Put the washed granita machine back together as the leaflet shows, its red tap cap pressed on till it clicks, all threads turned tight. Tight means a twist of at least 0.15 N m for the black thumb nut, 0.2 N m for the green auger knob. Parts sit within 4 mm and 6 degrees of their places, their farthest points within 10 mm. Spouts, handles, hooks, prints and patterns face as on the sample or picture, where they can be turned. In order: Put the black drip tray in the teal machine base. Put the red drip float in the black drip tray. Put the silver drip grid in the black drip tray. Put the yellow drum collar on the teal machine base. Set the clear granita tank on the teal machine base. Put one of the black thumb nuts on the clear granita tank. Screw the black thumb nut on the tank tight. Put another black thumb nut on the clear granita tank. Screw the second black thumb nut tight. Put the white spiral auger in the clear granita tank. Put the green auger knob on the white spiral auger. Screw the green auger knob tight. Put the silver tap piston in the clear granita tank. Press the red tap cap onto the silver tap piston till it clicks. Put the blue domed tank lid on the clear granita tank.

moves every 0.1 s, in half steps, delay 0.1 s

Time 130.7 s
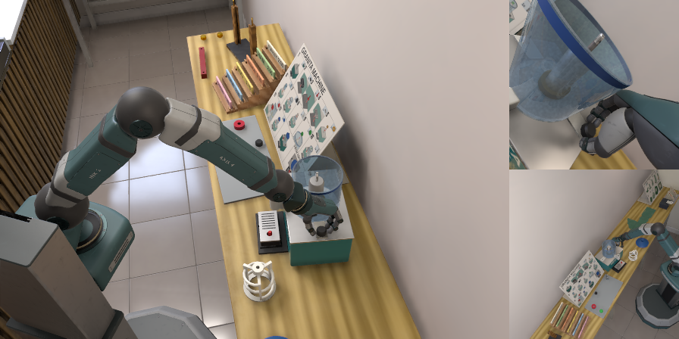C548 R526753420503599487597500526027t515525624i524567626m506567625e435638410

Rt500503500i500494500m500495500
Ri500499500m500501500
Rt501506499i499496499m500497499
Rt502520494i498489496m499490496
Rt504532487i497481493m499483492
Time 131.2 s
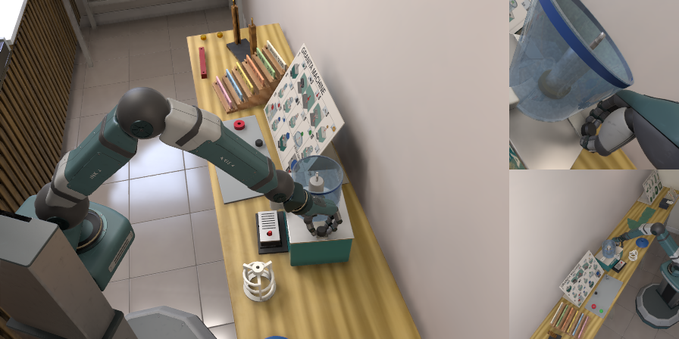C548 R526753420504599487597500526022t515528624i524564626m506565625e436638410

Rt504535484i497480492m499482491
Rt505533486m499483492
Rt504525491i498484495m500487495
Rt504524491
R499500498502502499500t505526490i497484494m500486494
R499500498512516502500t505530488i496482493m499484493
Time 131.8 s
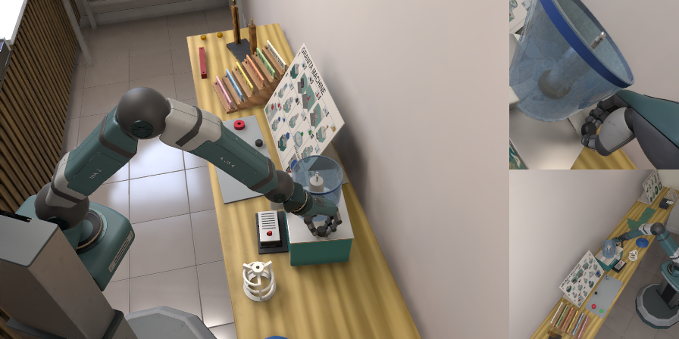C548 R526754419504599487597500526018t514529624i525563626m507563625e436638410

R498500496521532504500t505534485i496480492m498483492
R499500494528540503500t506535484m499482491
R499500494528538503500t508535484
R499500494518524501500t510535484
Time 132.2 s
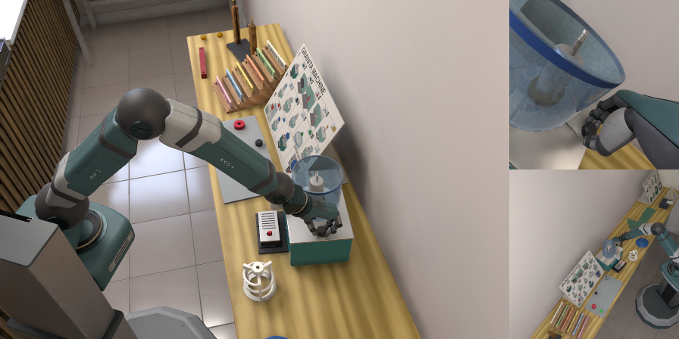C548 R526754420501600500600499508018t511530623i524562625m506563625e436638409

R498500496507510501500
Rt513535484m497480491
hold
hold
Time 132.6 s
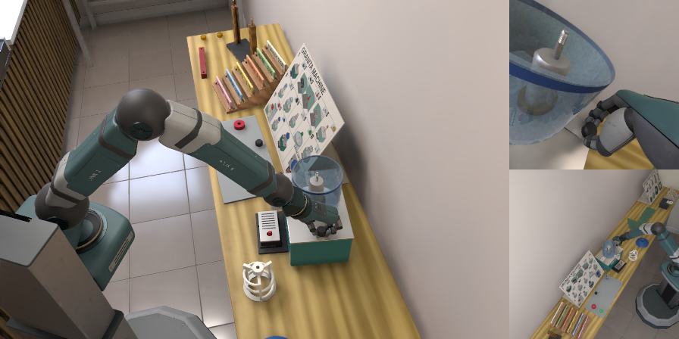C548 R526754419501600507600500497017t510530623i525561625m508564625e436638409

R499500498502504499500
R499500498504506500500t514535484i496481492
hold
hold
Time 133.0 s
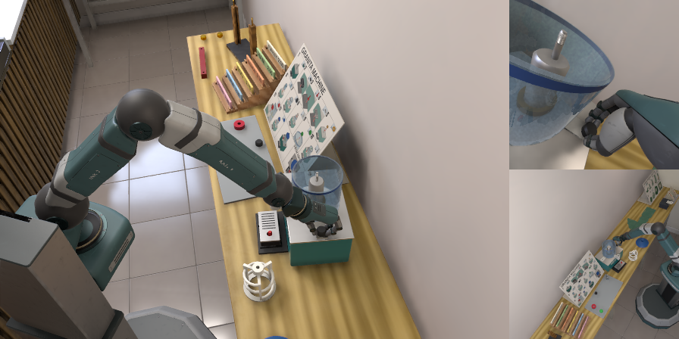C548 R526754419501600508600499496017t510530623i525561625m507564625e436638409

hold
Rt514535484
hold
Rt515536483i495480492
